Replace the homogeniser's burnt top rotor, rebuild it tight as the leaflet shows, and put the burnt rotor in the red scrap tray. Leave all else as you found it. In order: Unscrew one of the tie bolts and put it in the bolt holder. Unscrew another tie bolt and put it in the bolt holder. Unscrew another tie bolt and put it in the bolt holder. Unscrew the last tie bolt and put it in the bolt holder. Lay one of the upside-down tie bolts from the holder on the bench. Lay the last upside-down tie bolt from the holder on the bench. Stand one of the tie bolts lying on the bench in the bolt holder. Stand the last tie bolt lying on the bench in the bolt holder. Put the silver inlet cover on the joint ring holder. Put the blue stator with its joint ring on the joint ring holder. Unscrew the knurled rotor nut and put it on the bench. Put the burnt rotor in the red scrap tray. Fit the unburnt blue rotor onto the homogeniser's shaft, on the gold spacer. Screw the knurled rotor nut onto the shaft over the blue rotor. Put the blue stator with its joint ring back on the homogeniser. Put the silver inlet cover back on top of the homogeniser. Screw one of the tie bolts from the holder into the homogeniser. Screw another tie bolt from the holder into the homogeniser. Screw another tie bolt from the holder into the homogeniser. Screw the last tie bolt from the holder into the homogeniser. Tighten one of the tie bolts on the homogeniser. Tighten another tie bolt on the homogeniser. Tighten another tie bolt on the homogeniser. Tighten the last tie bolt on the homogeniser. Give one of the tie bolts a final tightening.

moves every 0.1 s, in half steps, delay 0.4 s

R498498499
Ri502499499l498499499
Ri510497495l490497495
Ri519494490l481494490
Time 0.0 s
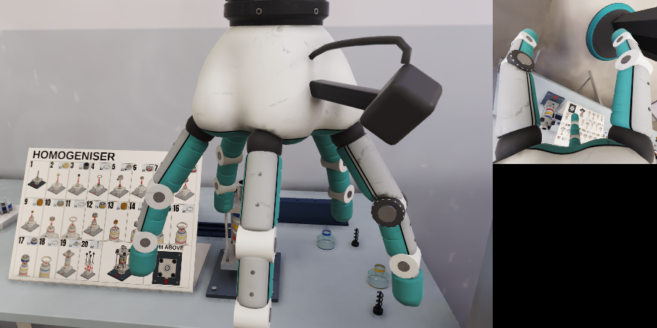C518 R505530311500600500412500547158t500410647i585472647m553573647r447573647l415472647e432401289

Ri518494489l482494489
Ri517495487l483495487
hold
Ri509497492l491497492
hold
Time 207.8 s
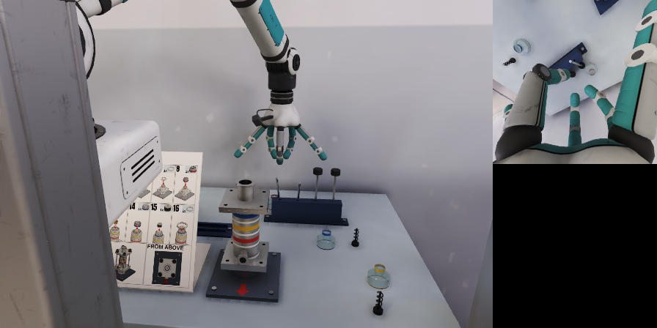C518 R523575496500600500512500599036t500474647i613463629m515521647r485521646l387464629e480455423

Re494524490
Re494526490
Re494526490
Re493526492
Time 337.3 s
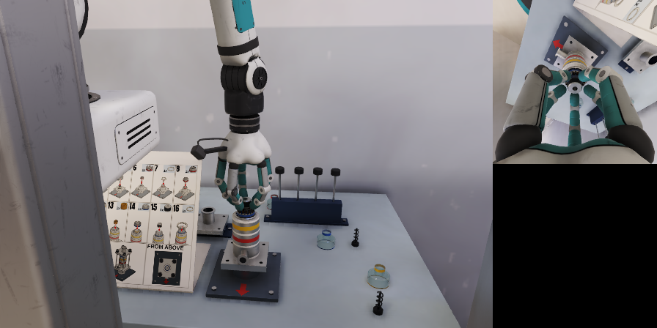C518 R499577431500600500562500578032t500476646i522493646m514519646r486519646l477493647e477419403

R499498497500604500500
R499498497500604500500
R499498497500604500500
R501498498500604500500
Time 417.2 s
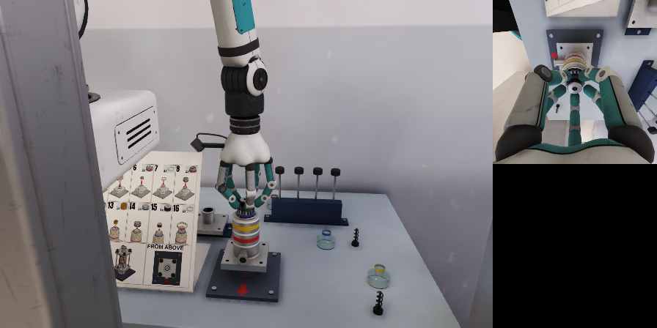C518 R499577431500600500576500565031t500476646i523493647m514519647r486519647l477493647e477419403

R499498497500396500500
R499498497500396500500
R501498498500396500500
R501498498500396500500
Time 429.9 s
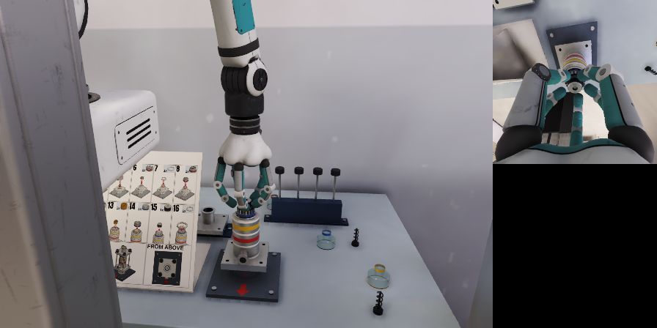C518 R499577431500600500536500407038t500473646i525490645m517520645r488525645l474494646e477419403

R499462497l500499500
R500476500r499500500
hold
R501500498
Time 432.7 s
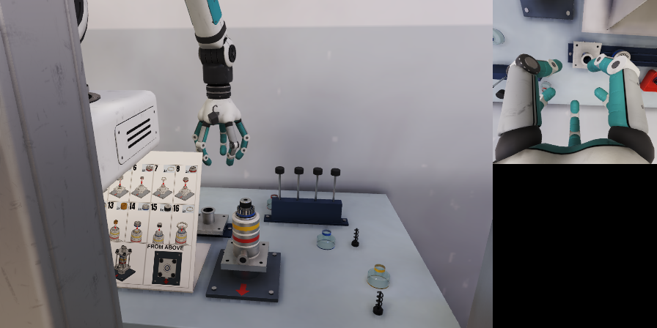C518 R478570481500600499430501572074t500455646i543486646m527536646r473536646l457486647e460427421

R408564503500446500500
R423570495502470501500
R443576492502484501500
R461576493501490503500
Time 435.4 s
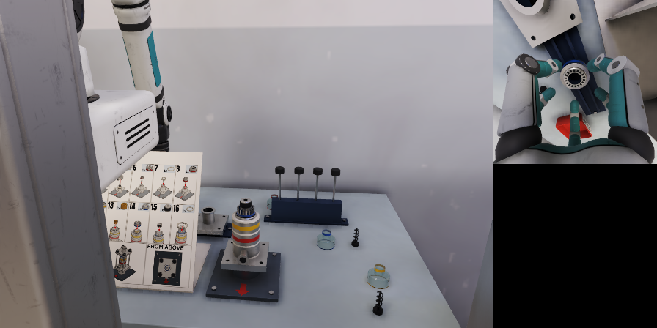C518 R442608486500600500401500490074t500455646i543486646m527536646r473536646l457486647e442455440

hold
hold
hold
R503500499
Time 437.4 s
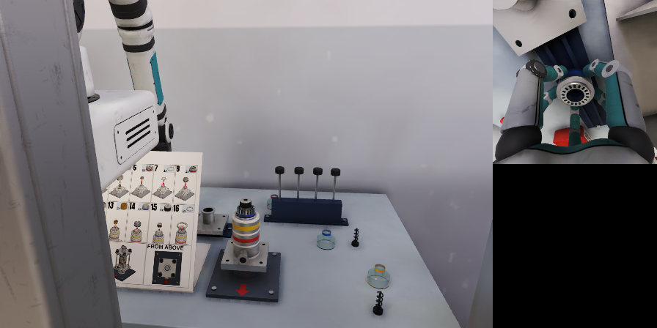C518 R442617486500600500401500490052t500467646i533489646m520528646r480528646l469489646e442461443

R508418498
R526412498
R550424500
R580436500
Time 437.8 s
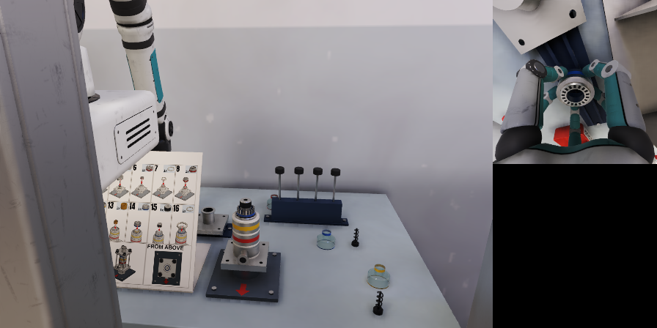C518 R442612486500600500401500490050t500468645i532489646m520528646r480527646l469490646e442456441

R602442500
R614444491
R613444479
R609442466
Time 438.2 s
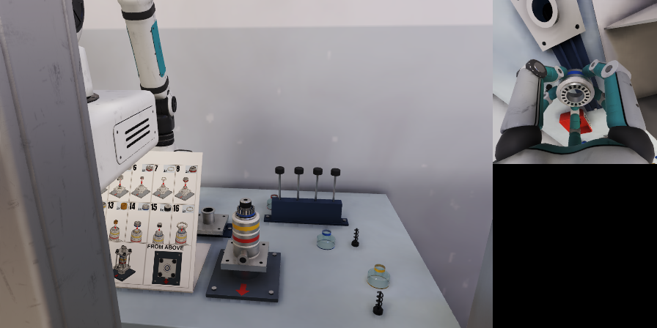C518 R449596486500600500401500490050t500468645i532489646m520528646r480527646l469490646e448443435

R603440456
R601442447
R601442443
R589448432
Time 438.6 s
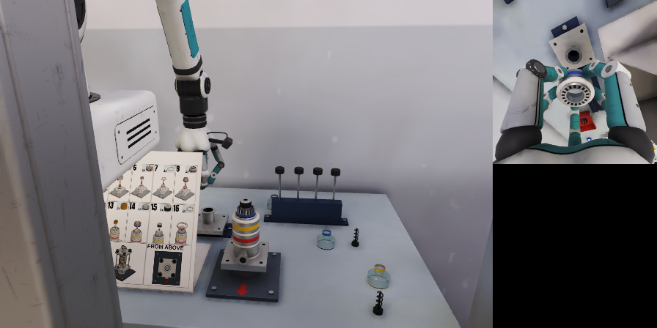C518 R473584483500600500401500490050t500468645i532489646m520528646r480527646l469490646e461435427

R569456419m485476486
R541470402
R514482385
R495492379
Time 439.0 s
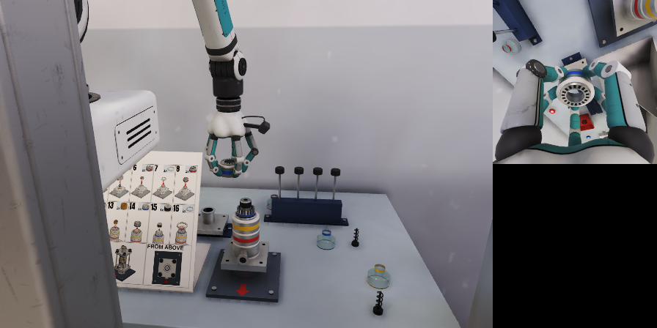C518 R495573472500600501401500490050t500468645i532489646m520528646r480527646l469490646e470426416

R487498384
R489500403i473511486l526511487
R492502430
R495502459
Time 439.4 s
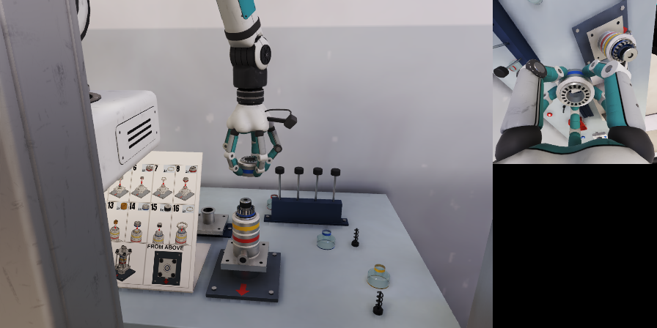C518 R502568450500600501401500490050t500468645i532489646m520527646r480527646l469490646e472417404

R497500480
hold
R499496497
hold
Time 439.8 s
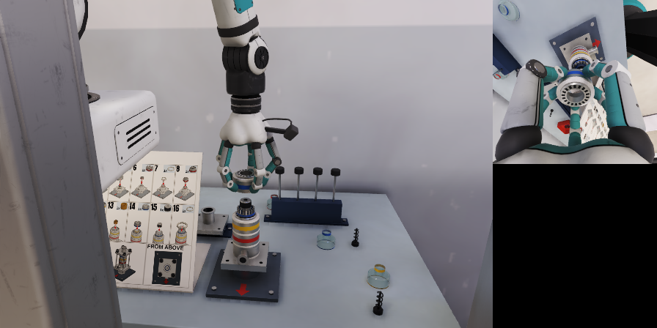C518 R500568433500600501401500490050t500468645i532489646m520527646r481528646l469490646e473414398

hold
hold
hold
R496498498
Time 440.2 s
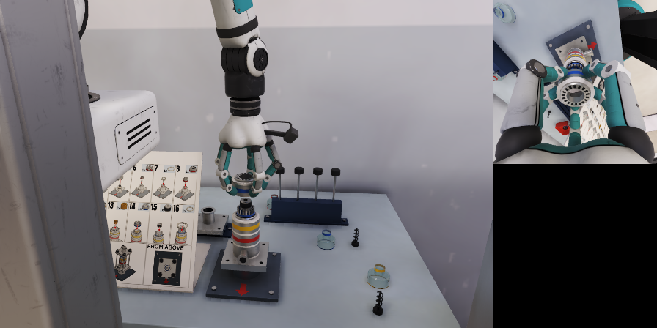C518 R500568431500600500401500490050t500468645i532489646m520527646r481528646l469490646e473413397

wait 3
R501514498
R501530498i473512485m484475485l525511486
R501538498
R503538499
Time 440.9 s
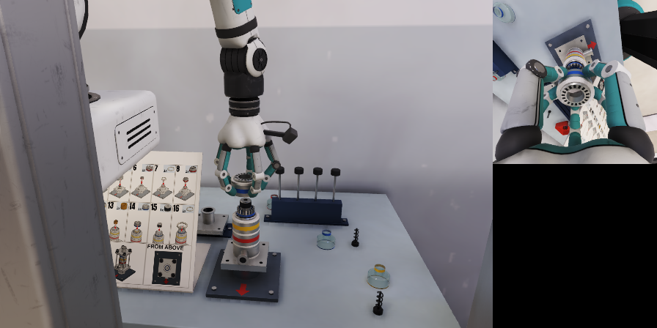C518 R499569431500600500401500490050t500468645i532489646m520527646r481528646l469490646e473413397

R501536498
R499530497
R499522497
R499514497
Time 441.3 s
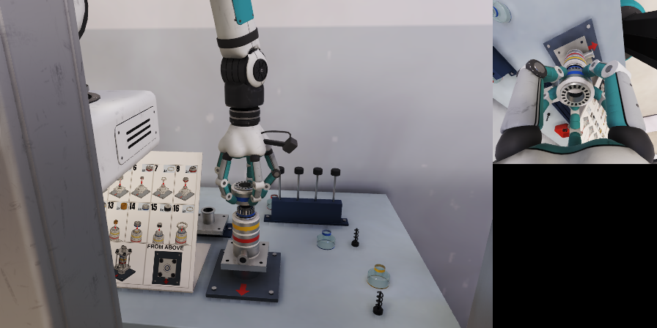C518 R500575431500600500401500490050t500468645i532489646m520527646r481528646l469490646e477419403

R499506497
R499500497
hold
hold
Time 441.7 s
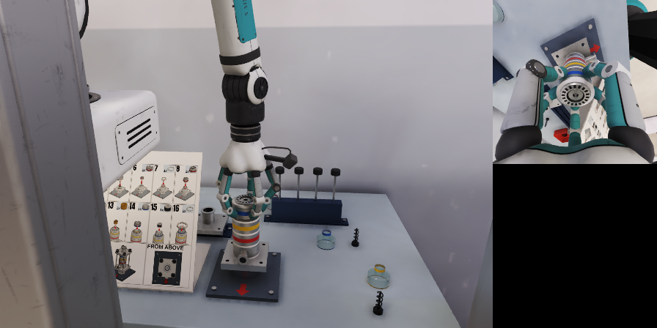C518 R500582431500600500401500490050t500468645i532489646m520527646r481528646l469490646e480423406

R499500497t500509496i486507494m492487494r509487494l513506494
Rt500500501i499500500m500499500r500499500l501500500
Rt500499500i501500500m500501500r500501500l499500500
hold
Rt500500499m500500499r500500499
Rt500499500i501500500m501500500l499500500
Rt500496500i504499500m503503500r498503500l496499500
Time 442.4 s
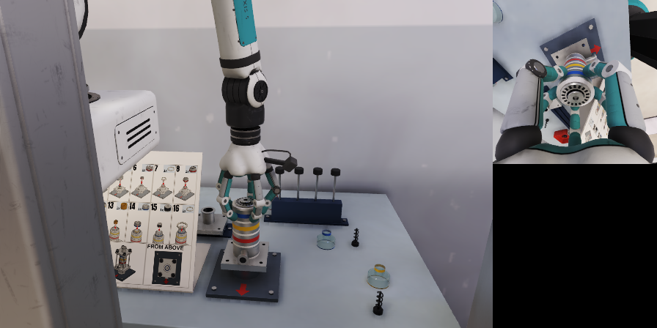C518 R500583431500600500401500490055t500466646i534489646m521529646r479530646l467489646e480423406

Rt500495500r497503500
Rt500497500
Rt500498500l497499500
R499490497i501500500r499501500
R499474497t500498501m500501501r500501501
R500454500
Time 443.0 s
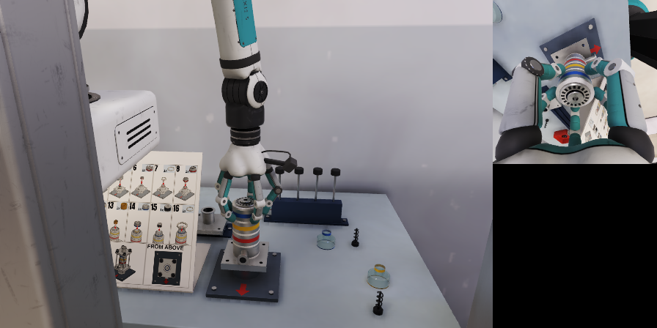C518 R500583431500600500401500490062t500462646i537488646m523532646r477532646l464488646e480423406

R500434500r500500501
R499432506i501500500
R502448522
R506470548
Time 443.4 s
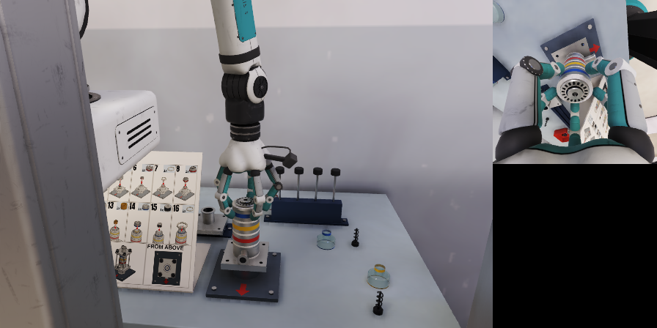C518 R500578431500600500401500490066t500460646i538488646m524533647r476533646l461488646e478420403

R510488578
R511502599
R507508610
R491516609
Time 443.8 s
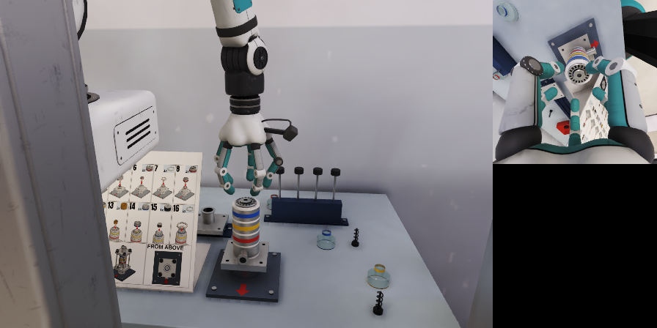C518 R500567436500600500401500490066t500459647i539488646m524533647r476533647l461487646e472414399

R472528599
R450542580
R429554564
R417562553
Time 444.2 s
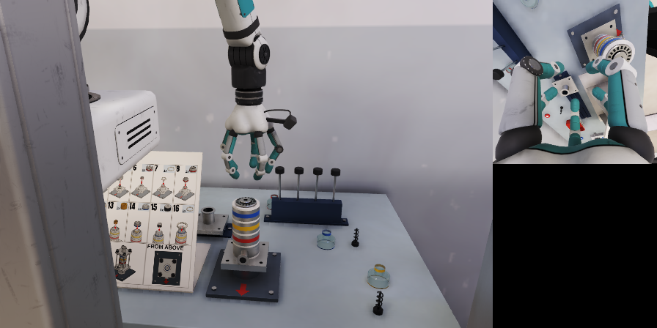C518 R501569459500600499401500490066t500459647i539488646m524533647r476533647l461487646e472422410

R412564546
R421566537
R439568529
R463564519
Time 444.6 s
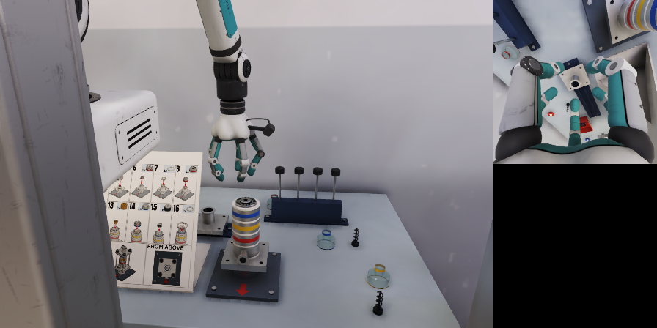C518 R490578473500600499401500490066t500459647i539488646m524533647r476533647l461487646e468429420

R483552507
R496534500
R501514498
hold
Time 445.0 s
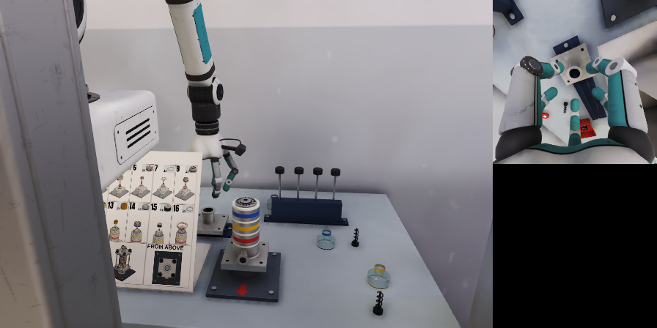C518 R474593481500600499401500490066t500459647i539488646m524533647r476533647l461487646e461440431

hold
R501498498
hold
hold
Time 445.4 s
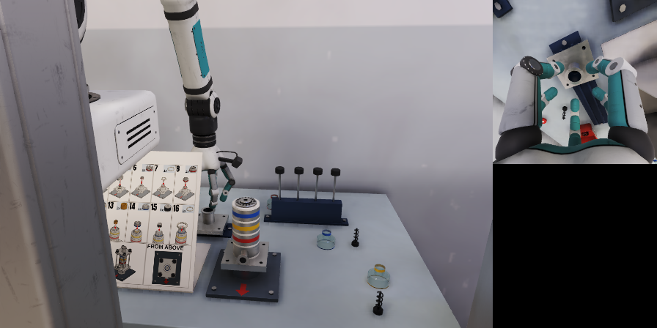C518 R473599482500600500401500490066t500459647i539488646m524533647r476533647l461487646e461447434

hold
R501514498
R501530498
R501542498
R500544500
R499540497
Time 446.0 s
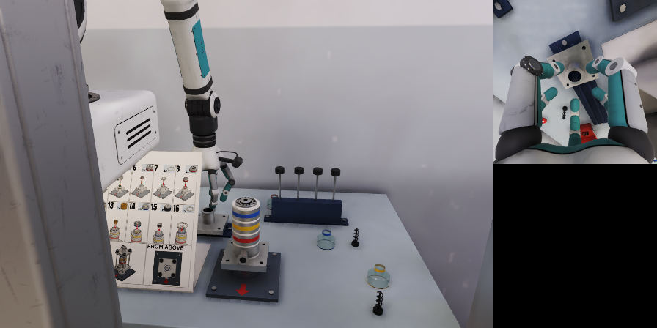C518 R473600482500600500401500490066t500459647i539488646m524533647r476533647l461487646e461448435

R499530497
R501516498
hold
hold
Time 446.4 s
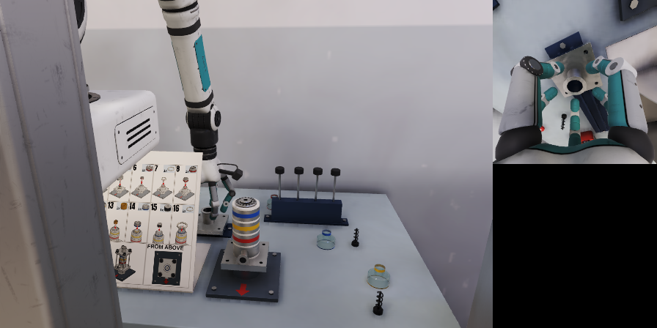C518 R473610482500600500401500490066t500459647i539488646m524533647r476533647l461487646e462455438

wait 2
Rt500503500i497501500m498496500r502497500l502501500
Rt500507500i494502500m496494500r504494500l506502500
Rt500510500i491503500m494492500r506492500l509503500
Rt500511500i490503500m493491500r507491500l510503500
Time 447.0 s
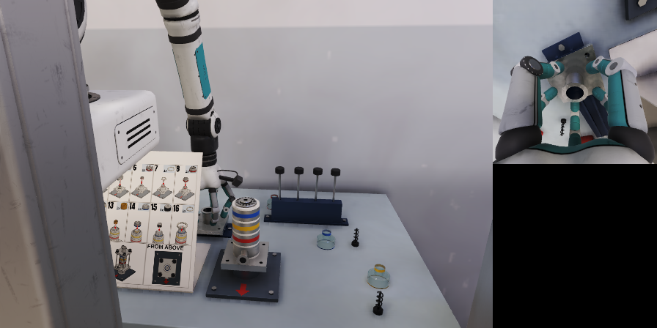C518 R473612482500600500401500490066t500459647i539488646m524533647r476533647l461487646e462457439

Rt500511500i489503500m493490500r507490500l511503500
Rt500511500i489503500m493490499r507490499l511503500
Rt500505500i490503500m496495499r503495499l510503500
Rt500501500i495502500m497496500r503496500l504502500
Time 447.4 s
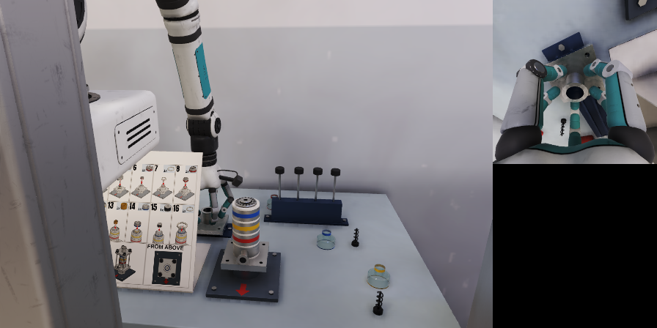C518 R473612482500600500401500490046t500470647i531490646m518525647r482526647l469490646e462457439

Rt500503499i498501499m499498499r501498499
Rt500513494i484505491m490485491r510486491l515505491
Rt500523487i471509480m482475480r518475480l528509481
Rt500525484i468510477m480473476r520473477l531510477
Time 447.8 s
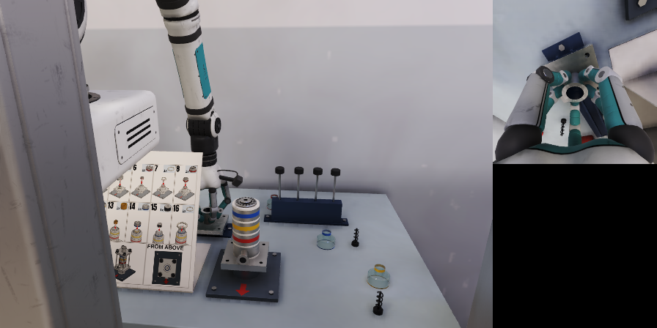C518 R473612482500600500401500490030t500477647i522493647m513519647r487518647l478493647e462457439

R501488498t500523486i470510479m482474478r518474479l529510480
R499468497i471510480m482474479
R501438498i471510479
R503412499
R511396492
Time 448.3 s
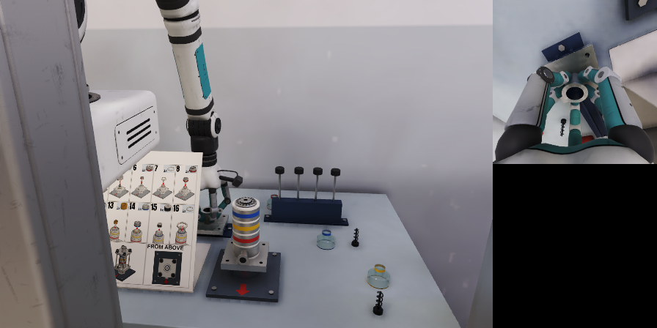C518 R473612482500600500401500490025t500479646i520493646m512517646r488517646l480493646e462458439

R526396482
R548404469
R568412457
R581416450
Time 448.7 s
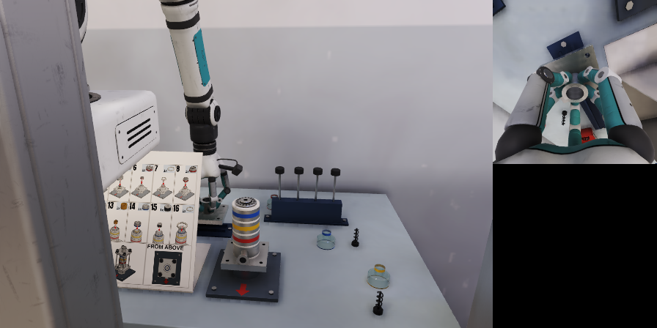C518 R473602482500600500401500490025t500479646i520493646m512517646r488517646l480493646e461449435

R585418448
R575424440
R562436427
R541452411
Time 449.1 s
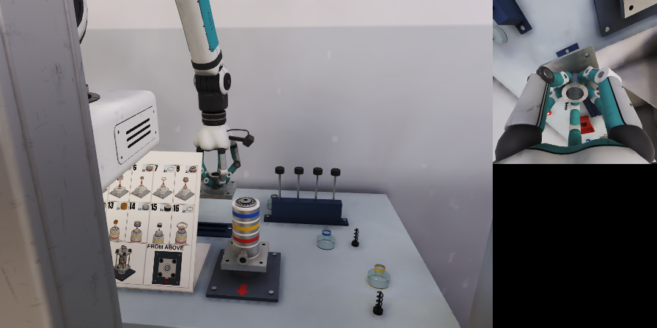C518 R485580475500600501401500490025t500479646i520493646m512517646r488517646l480493646e466430421

R520470395
R502486387
R493494387m483473478l528511480
R492498405
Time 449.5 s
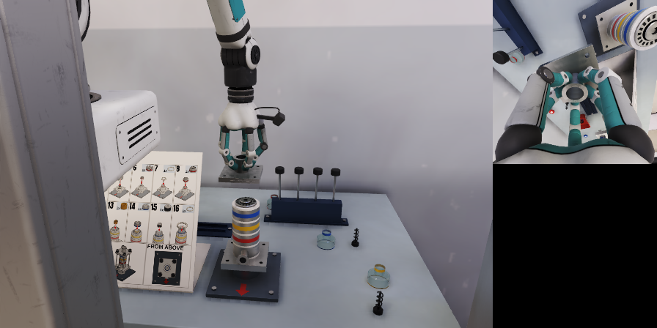C518 R500566461500600501401500490025t500479646i520493646m512517646r488517646l480493646e470419407

R491500432
R494500460
R498496483
R499494493
